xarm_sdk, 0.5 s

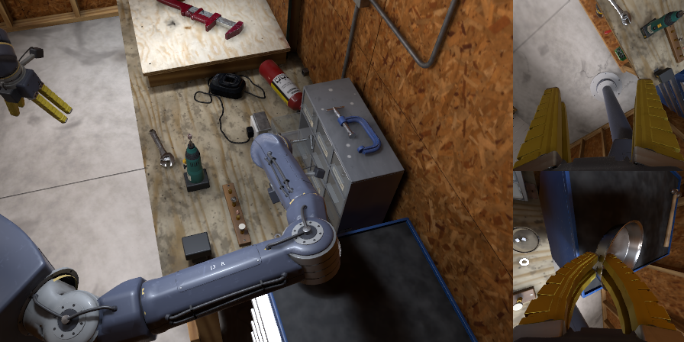R 553 -452 242, -22 -58 -79, -69 -48 55, 3. L 402 260 438, 17 0 -98, 30 -95 5, 110. Camera -54 -659 1313, 53 31 -79, 51 -86 1
right.set_servo_cartesian([553.3, -452.1, 242.4, 145.2, -16.7, -43.8])
right.set_gripper_position(24)
left.set_servo_cartesian([402.0, 259.9, 437.6, 177.0, -9.6, 18.1])
left.set_gripper_position(849)

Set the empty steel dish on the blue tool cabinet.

right.set_servo_cartesian([504.4, -470.3, 196.1, 139.7, -0.6, -35.7])
right.set_gripper_position(0)
left.set_servo_cartesian([401.9, 260.2, 437.6, 177.0, -9.6, 18.2])
